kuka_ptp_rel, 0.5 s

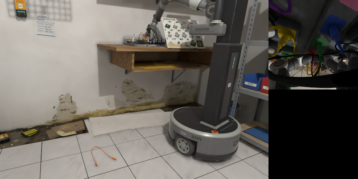R joints -20 63 -46 73 43 98 110, 727 81 919, 0 52 -85, -100 -1 0, 3, tips 0 -16 159, 30 95 176, 0 11 161, -30 95 177. Torso joints 770. Base. Camera -717 1423 928, 74 -61 -28, -63 -78 3

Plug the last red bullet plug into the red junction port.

PTP_REL {A1 0.04, A2 -0.10, A3 0.00, A4 -0.09, A5 -0.12, A6 0.09, A7 0.05}
GRIP(0.0)
SET_thumb({thumb_x 0.0, thumb_y -1.8, thumb_z 2.1})
SET_index({index_x 0.0, index_y 3.2, index_z -1.1})
SET_middle({middle_x 0.0, middle_y 2.2, middle_z 3.8})
SET_ring({ring_x 0.0, ring_y 3.1, ring_z -2.1})
